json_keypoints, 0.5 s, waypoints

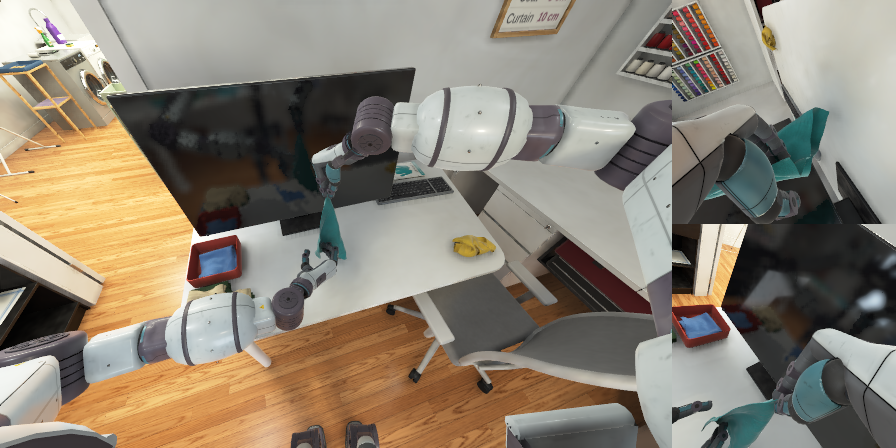R 617 -31 648, 0 0 -100, 77 64 0, 0, tips 21 52 154, 30 63 155, 10 59 154. L 565 22 421, 95 18 -25, -19 98 0, 42, tips 22 -27 153, 30 -90 155, 6 -89 155. Base. Head -5 48. Camera 103 -7 1073, 67 -6 -74, -9 -100 0
{"right": {"points": [617.7, -30.7, 767.7, 609.5, -37.1, 647.7, 624.9, -24.4, 647.6], "thumb": [21.2, 51.6, 153.6], "index": [30.2, 63.5, 155.2], "middle": [10.1, 59.4, 154.0]}, "left": {"points": [451.4, 0.3, 450.6, 559.6, 52.8, 420.9, 571.4, -8.0, 420.8], "thumb": [21.5, -26.8, 153.0], "index": [30.0, -89.5, 154.8], "middle": [6.2, -88.9, 154.5]}, "base": [0.0, 0.0, 0.000], "head": [-0.086, 0.836]}

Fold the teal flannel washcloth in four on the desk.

{"right": {"points": [618.1, -30.0, 768.0, 609.9, -36.4, 648.0, 625.3, -23.7, 647.9], "thumb": [25.7, 87.1, 136.8], "index": [27.9, 36.8, 142.3], "middle": [6.8, 49.0, 147.7]}, "left": {"points": [451.2, 1.3, 450.8, 560.6, 47.2, 420.2, 569.7, -0.5, 420.0], "thumb": [21.7, -33.0, 153.0], "index": [30.0, -81.4, 154.4], "middle": [6.2, -82.6, 154.6]}, "base": [-1.2, 0.7, 0.001]}
